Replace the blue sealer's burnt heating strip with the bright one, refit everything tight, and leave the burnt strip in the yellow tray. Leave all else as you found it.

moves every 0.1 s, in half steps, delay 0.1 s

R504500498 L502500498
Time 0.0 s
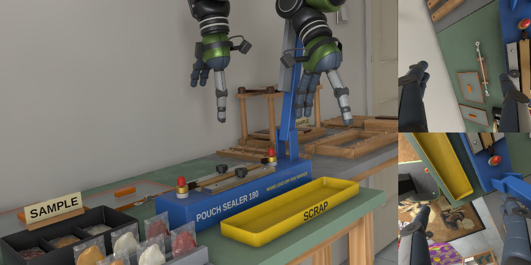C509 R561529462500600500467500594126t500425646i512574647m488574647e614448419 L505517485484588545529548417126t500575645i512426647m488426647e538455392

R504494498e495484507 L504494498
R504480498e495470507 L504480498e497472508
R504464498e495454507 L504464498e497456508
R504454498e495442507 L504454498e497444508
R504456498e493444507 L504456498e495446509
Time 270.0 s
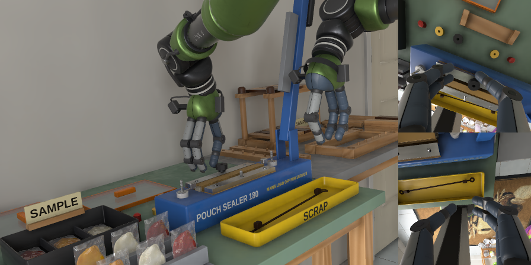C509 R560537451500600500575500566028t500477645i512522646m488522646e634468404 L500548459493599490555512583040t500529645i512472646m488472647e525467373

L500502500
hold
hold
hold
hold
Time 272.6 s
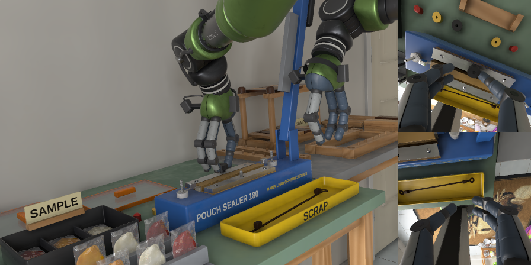C509 R560537452500600500575500566028t500477645i512522646m488522646e634468404 L508548455493599490555512583045t500534646i512472646m488472647e528469366

L491502545t500494499
L458502550t500499500
L435502530t500501500
L448502500t500502500
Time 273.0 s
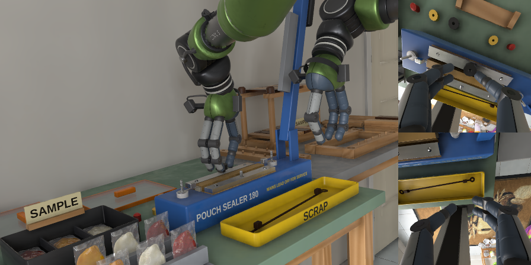C509 R560537451500600500575500566028t500477645i512522646m488522646e634469404 L508548458493599490555512583038t500527645i512472646m488472647e527468370

L478500483
L513500478
L536500483
L540502477
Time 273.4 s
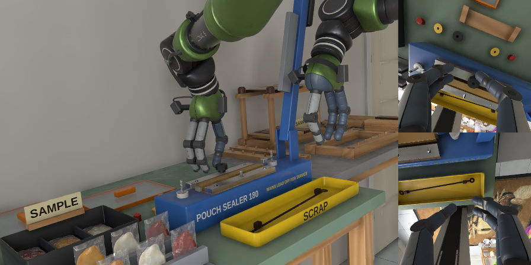C509 R560537452500600500575500566028t500477645i512522646m488522646e634468404 L502548458493599490555512583040t500529645i512472646m488472647e526468371

L540504465
L536504461t500496500
L531504472t500493499
L515502510t500492499
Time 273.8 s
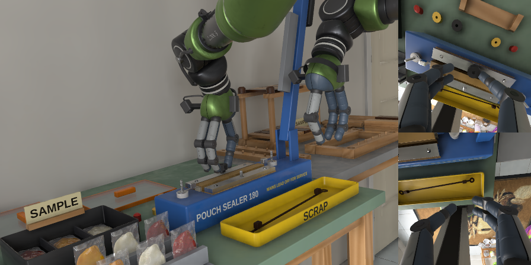C509 R560537452500600500575500566028t500477645i512522646m488522646e634468404 L507548455493599490555512583045t500534646i512472646m488472647e528469366

L491502545t500494499
L458502550t500499500
L435502530t500502500
L448502500
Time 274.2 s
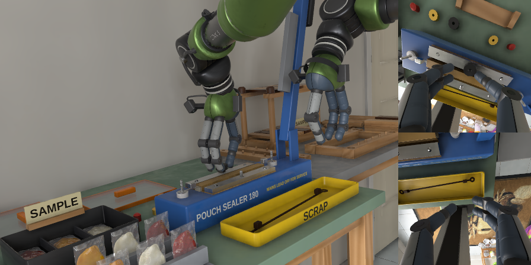C509 R560537451500600500575500566028t500477645i512522646m488522646e634469404 L508548458493599490555512583038t500527645i512472646m488472647e527468370

L478500483
L514500480
L534500484
L540502477
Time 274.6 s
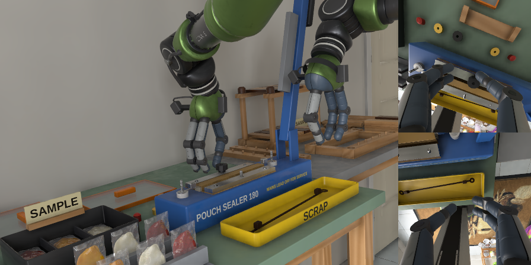C509 R560537452500600500575500566028t500477645i512522646m488522646e634468404 L502548458493599490555512583040t500529645i512472646m488472647e526468371

L540504465
L538504461t500496500
L531504474t500493500
L515502510t500492499
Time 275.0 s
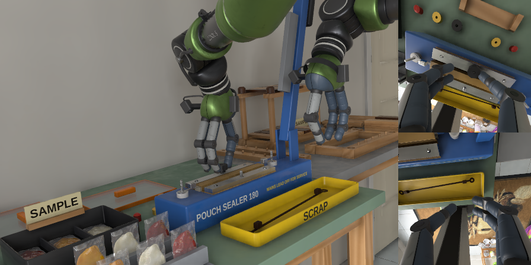C509 R560537452500600500575500566028t500477645i512522646m488522646e634468404 L507548455493599490555512583045t500534646i512472646m488472647e528469366

L491502545
L457502548t500499500
L435502530t500502500
L448502500
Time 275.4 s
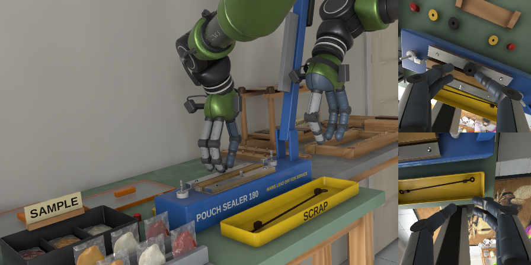C509 R560537451500600500575500566028t500477645i512522646m488522646e634469404 L508548458493599490555512583038t500527645i512472646m488472647e527468370

L478500483
L514500480
L534500484
L540502477
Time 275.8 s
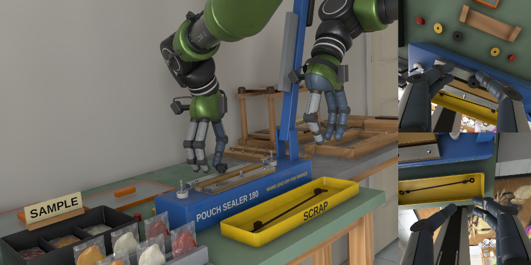C509 R560537452500600500575500566028t500477645i512522646m488522646e634468404 L502548458493599490555512583040t500529645i512472646m488472647e526468371

L540504465
L536504461t500496500
L531504474t500493499
L515502510t500492499
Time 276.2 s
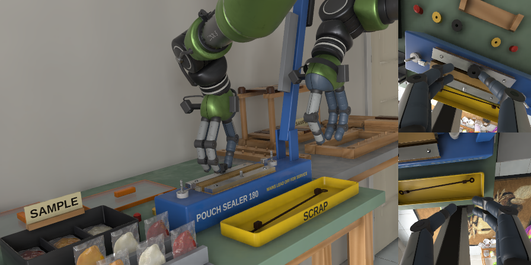C509 R560537452500600500575500566028t500477645i512522646m488522646e634468404 L507548455493599490555512583045t500534646i512472646m488472647e528469366

L493502545t500494499
L457502548t500499500
L433502530t500502500
L441502509
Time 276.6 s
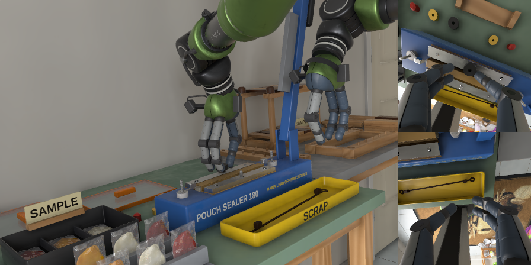C509 R560537451500600500575500566028t500477645i512522646m488522646e634469404 L508548458493599490555512583038t500527645i512472646m488472647e527468370

hold
L485500496
hold
hold
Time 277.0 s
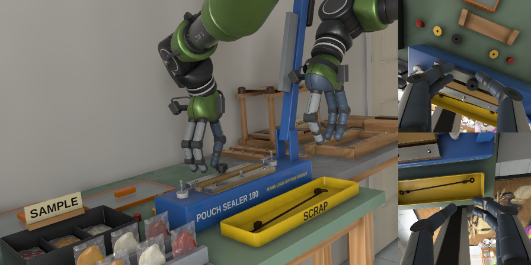C509 R560537452500600500575500566028t500477645i512522646m488522646e634468404 L500548459493599490555512583040t500529645i512472646m488472647e525467373

hold
L507502491
L514502484
L530502482
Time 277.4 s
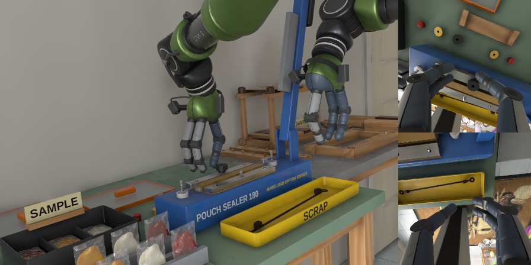C509 R560537451500600500575500566028t500477645i512522646m488522646e634469404 L500548459493599490555512583040t500529645i512472646m488472647e525467373

L540502485
L541502477
L540504463
L536504461t500496500
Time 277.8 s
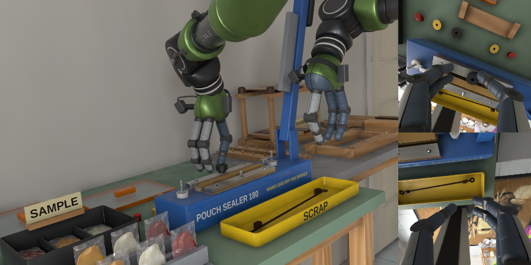C509 R560537452500600500575500566028t500477645i512522646m488522646e634468404 L504548458493599490555512583043t500532645i512472646m488472647e527468370

L531504472t500494500
L515502510t500493500
L491502545t500494500
L458502550t500499500
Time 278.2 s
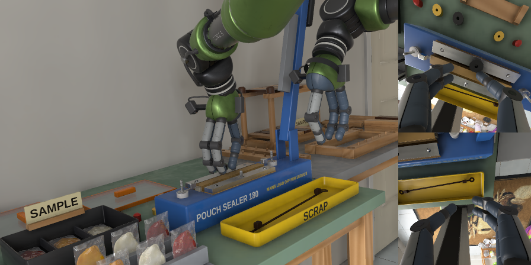C509 R560537451500600500575500566028t500477645i512522646m488522646e634468404 L510548453493599490555512583040t500529646i512472646m488472647e529469365

L435502530t500501500
L448502500
L478500483
L513500478
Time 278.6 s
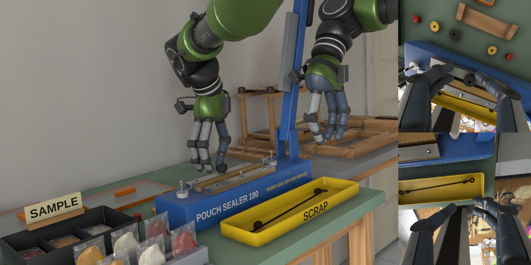C509 R560537452500600500575500566028t500477645i512522646m488522646e634469404 L502548459493599490555512583039t500528646i512472646m488472647e525467373

L534500484
L540502477
L540504465
L538504461t500496499
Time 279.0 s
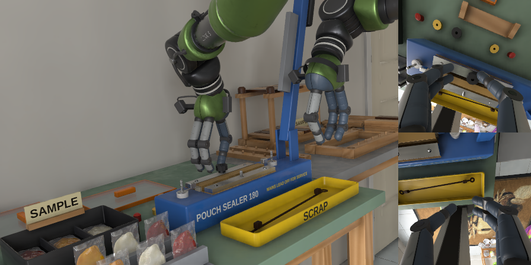C509 R560537451500600500575500566028t500477645i512522646m488522646e634468404 L504548458493599490555512583043t500532646i512472646m488472647e527468370

L531504472t500494499
L515502508t500493498
L491502545t500495499
L458502550t500499500
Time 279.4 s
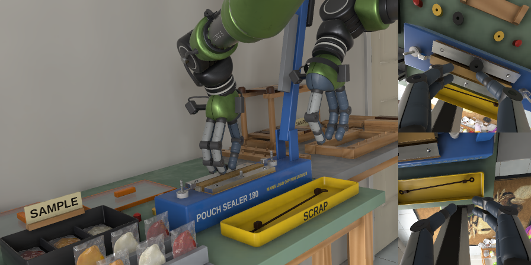C509 R560537451500600500575500566028t500477645i512522646m488522646e634468404 L510548453493599490555512583040t500529645i512472646m488472647e529469365

L435502530t500501501
L448502500
L478500483
L514500480
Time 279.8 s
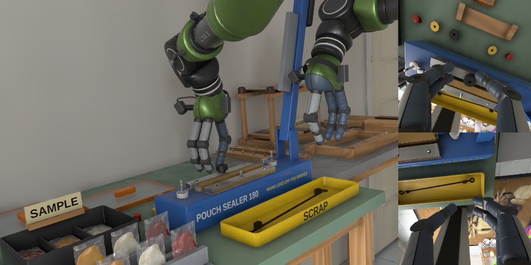C509 R560537452500600500575500566028t500477645i512522646m488522646e634469404 L502548459493599490555512583040t500529646i512472646m488472647e525467373

L534500484
L540502477
L540504465t500498499
L538504461t500496499
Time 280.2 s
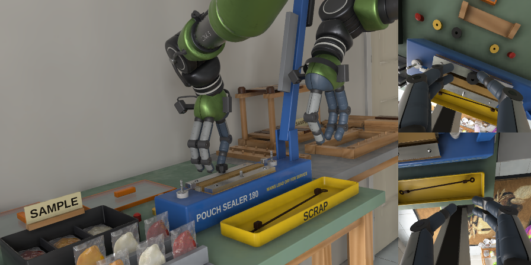C509 R560537451500600500575500566028t500477645i512522646m488522646e634468404 L504548457493599490555512583043t500532646i512472646m488472647e527468370

L531504472t500493498
L515502510
L491502545t500495499
L458502550t500500501
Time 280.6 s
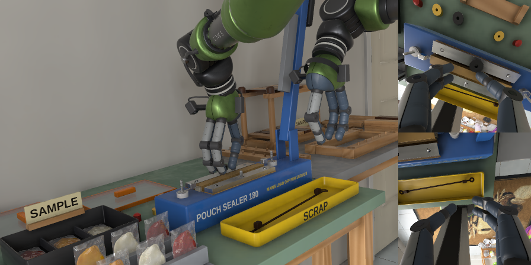C509 R560537451500600500575500566028t500477645i512522646m488522646e634468404 L510548453493599490555512583040t500529645i512472646m488472647e529469365

L435502530t500501501
L448502500
L478500483t500501500
L513500478
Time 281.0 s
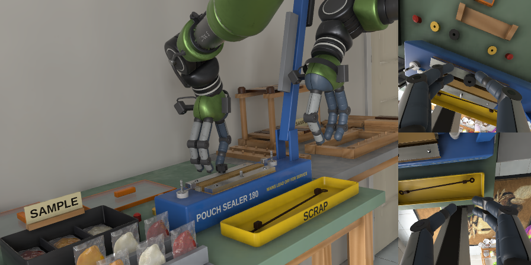C509 R560537452500600500575500566028t500477645i512522646m488522646e634469404 L502548459493599490555512583039t500529646i512472646m488472647e525467373

L534500484
L540502477
L540504465
L536504461t500496499
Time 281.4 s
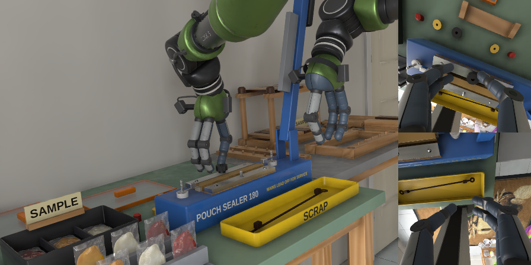C509 R560537451500600500575500566028t500477645i512522646m488522646e634468404 L504548457493599490555512583044t500533646i512472646m488472647e527468370

L531504474t500493499
L515502510t500492499
L493502545t500494499
L457502548t500499500
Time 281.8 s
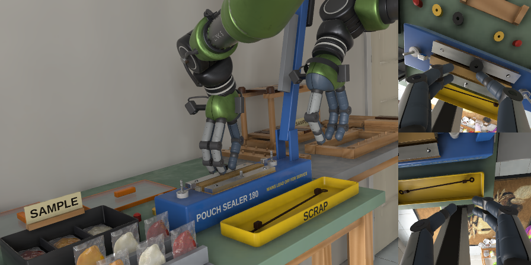C509 R560537451500600500575500566028t500477645i512522646m488522646e634468404 L510548453493599490555512583040t500529645i512472646m488472647e529469365

L435502530t500501500
L446502501t500502500
L478502483t500502500
L514500480
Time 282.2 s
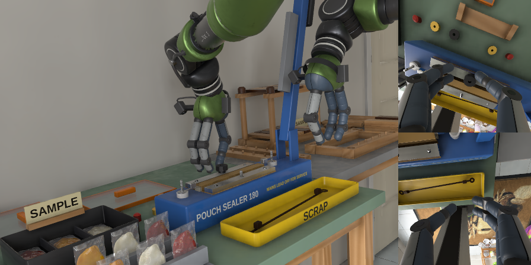C509 R560537452500600500575500566028t500477645i512522646m488522646e634469404 L502548459493599490555512583039t500528645i512472646m488472647e525467373

L536500483
L540502477
L540504465t500498500
L536504461t500495500
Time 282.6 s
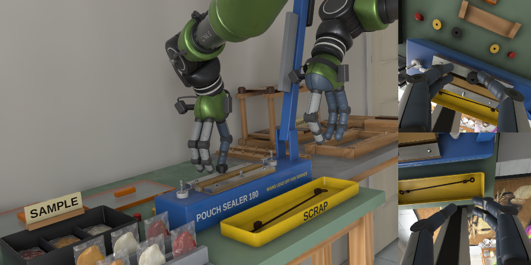C509 R560537451500600500575500566028t500477645i512522646m488522646e634468404 L504548457493599490555512583044t500533646i512472646m488472647e527468370

L531504474
L515502510t500492499
L491502545t500494499
L457502548t500499500
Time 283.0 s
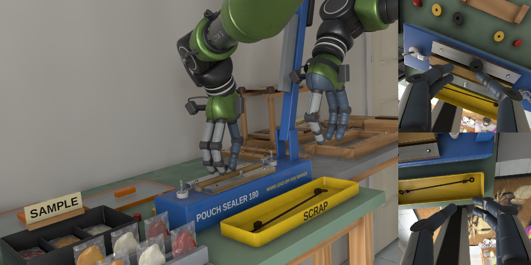C509 R560537451500600500575500566028t500477645i512522646m488522646e634468404 L510548453493599490555512583040t500529646i512472646m488472647e529469365

L433502530t500501500
L441502509t500502500
hold
L485500496
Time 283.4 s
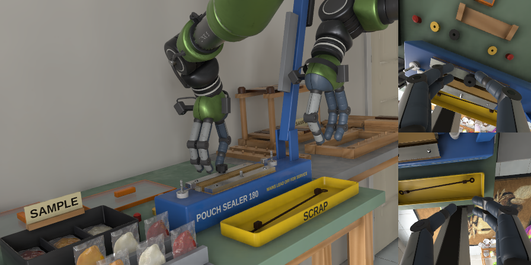C509 R560537452500600500575500566028t500477645i512522646m488522646e634469404 L502548460493599490555512583039t500528645i512472646m488472647e525467373

hold
hold
hold
L507502491
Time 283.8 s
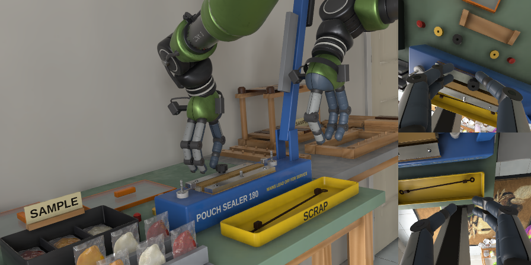C509 R560537451500600500575500566028t500477645i512522646m488522646e634468404 L500548459493599490555512583040t500529645i512472646m488472647e524467373

L516502484
L530502482
L540502485
L541502477
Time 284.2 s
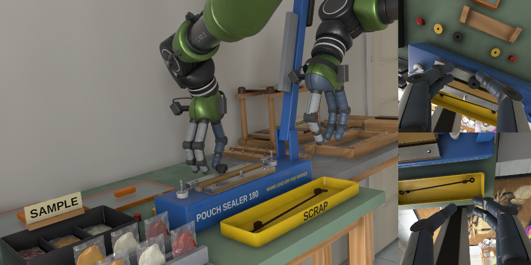C509 R560537452500600500575500566028t500477645i512522646m488522646e634469404 L502548458493599490555512583040t500529645i512472646m488472647e526468371

L540502463
L536504461
L531502472t500494500
L515504510t500493499
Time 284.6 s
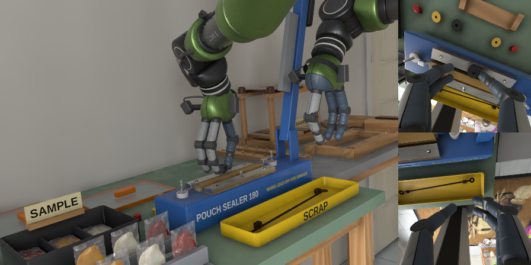C509 R560537452500600500575500566028t500477645i512522646m488522646e634468404 L507548455493599490555512583045t500534646i512472646m488472647e528469366

L491502545
L458502550t500499500
L435502530t500501500
L448502500
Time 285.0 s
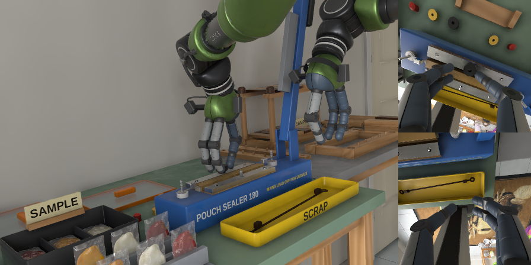C509 R560537451500600500575500566028t500477645i512522646m488522646e634469404 L508548458493599490555512583039t500528645i512472646m488472647e527468370

L478500483
L513500478
L534500482
L540502477
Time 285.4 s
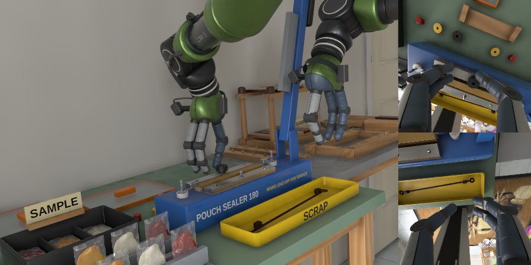C509 R560537452500600500575500566028t500477645i512522646m488522646e634468404 L502548458493599490555512583040t500529645i512472646m488472647e526468371

L540504465
L536504461
L531504472t500493499
L515504510t500492499
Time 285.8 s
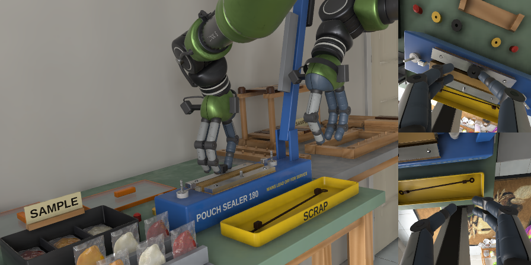C509 R560537452500600500575500566028t500477645i512522646m488522646e634468404 L507548455493599490555512583045t500534646i512472646m488472647e528469366

L493502545
L458502550t500499500
L435500530t500502500
L446502501
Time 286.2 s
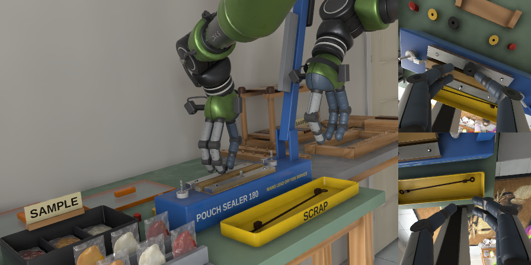C509 R560537451500600500575500566028t500477645i512522646m488522646e634469404 L508548458493599490555512583038t500527645i512472646m488472647e527468370

L476500483
L513502478
L536500483
L541502477
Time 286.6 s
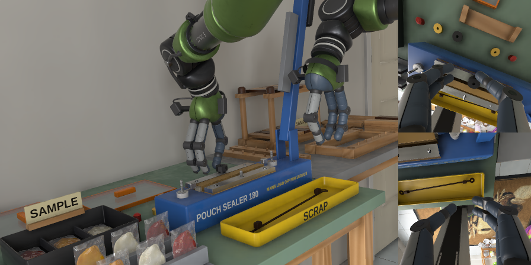C509 R560537452500600500575500566028t500477645i512522646m488522646e634468404 L502548458493599490555512583040t500529645i512472646m488472647e526468371

L540504465t500498500
L538504461t500496500
L534504466t500493500
L524502479t500492499
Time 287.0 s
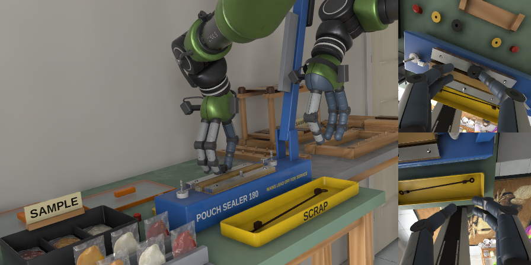C509 R560537452500600500575500566028t500477645i512522646m488522646e634468404 L507548455493599490555512583046t500535646i512472646m488472647e528469366

hold
Lt500499500
L502502500t500501500
Lt500502500
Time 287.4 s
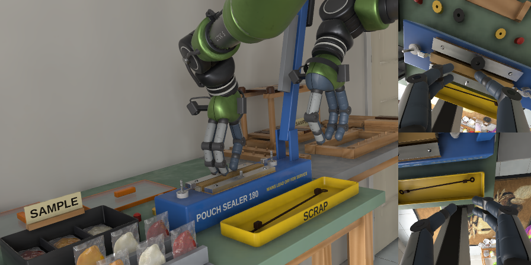C509 R560537451500600500575500566028t500477645i512522646m488522646e634469404 L510548452493599490555512583038t500527645i512472646m488472647e529470364

hold
Lt500501500
hold
hold
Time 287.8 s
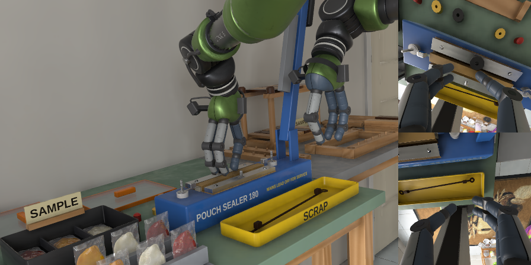C509 R560537452500600500575500566028t500477645i512522646m488522646e634469404 L510548452493599490555512583040t500529645i512472646m488472647e530470364

L502502498
hold
hold
L503502512502496500500t500499500i500501500m500501500
L505504526502492498500t500494499i500504500m500505499
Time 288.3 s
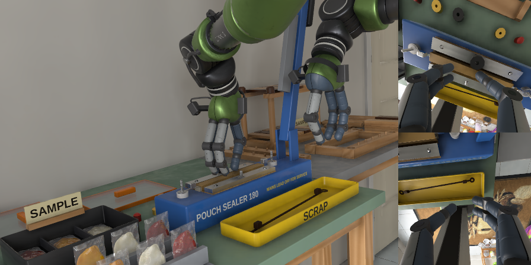C509 R560537452500600500575500566028t500477645i512522646m488522646e634469404 L510548452493599490555512583040t500529645i512472646m488472647e530470364

L501504538504488498500t500498500i500501500m500502500
L493506541504488498500t500493498i500505499m500506499
L484506532504488500500t500498500i500501500m500501500
L482506520t500493498i500506499m500505499
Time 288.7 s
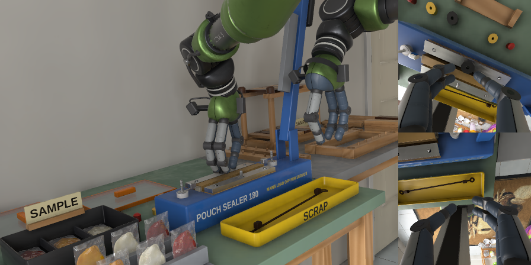C509 R560537451500600500575500566028t500477645i512522646m488522646e634469404 L510549458495599491550511586032t500524644i512475646m488476646e529469368

L485504510502494500500t500503502i500499501m500498501
hold
Lt500505502
hold
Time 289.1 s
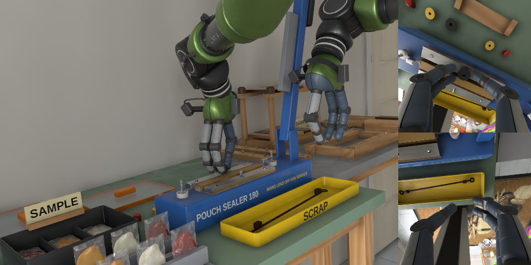C509 R560537451500600500575500566028t500477645i512522646m488522646e634468404 L508549460495600492548510587031t500524645i512476647m488476647e527468370

hold
Lt500502500
hold
Lt500495500i500505500m500506500
Lt500495500
Li500505500
Lt500495500i500505500m500506500
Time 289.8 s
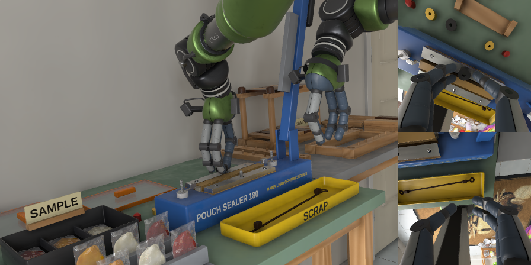C509 R560537452500600500575500566028t500477645i512522646m488522646e634469404 L508549460495600492547509588027t500522646i512478647m488479647e527468370

Lt500495500i500505500m500506500
Lt500495500i500505500m500506500
Lt500501500i500505500m500506500
Lt500498499i500501499m500502499
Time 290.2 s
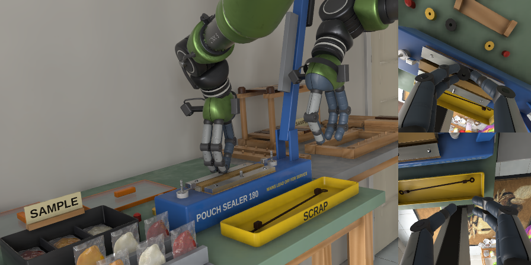C509 R560537452500600500575500566028t500477645i512522646m488522646e634469404 L508549460495600492547509588019t500519646i512483647m488484647e527468370

Lt500483493i500512495m500513494
Lt500469483i500522489m500524488
Lt500460474i500530484m500531483
Lt500462475
L500500496500524500500t500464477
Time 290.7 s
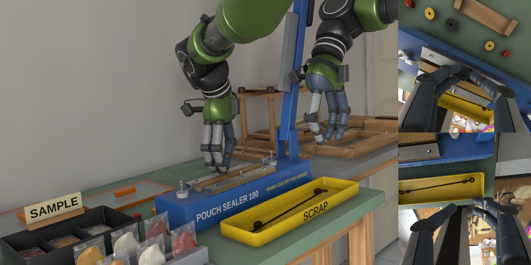C509 R560537452500600500575500566028t500477645i512522646m488522646e634469404 L508550460495600492548510587013t500516644i512485646m488486646e527468370

L499500494500568500500t500465478
L501500494500612500500
L500500496500642500500
L500500496502630498500
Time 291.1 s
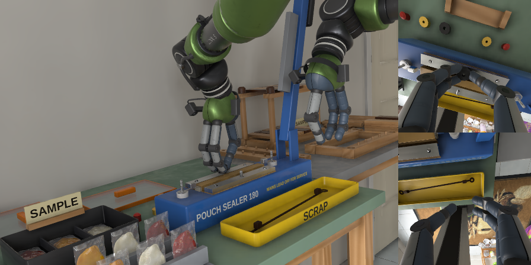C509 R560537452500600500575500566028t500477645i512522646m488522646e634468404 L508550460493599493568510573012t500515643i512486646m488488646e526467373

L500500496502588498500
hold
L498500498500518498500
hold
